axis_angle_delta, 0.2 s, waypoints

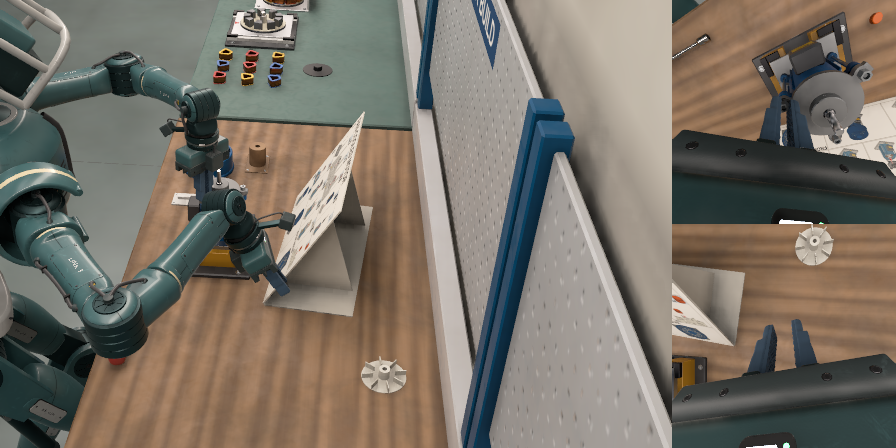R 427 -403 184, 47 -15 -87, -29 -96 0, 20. L 417 -62 186, 0 0 -100, 93 36 0, 9. Base. Camera -164 -1517 1211, 44 69 -57, 86 -50 6

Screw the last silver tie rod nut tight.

right position: 0.0 0.0 0.0
left gripper: 1.9
base: 0.0 0.0 0.0
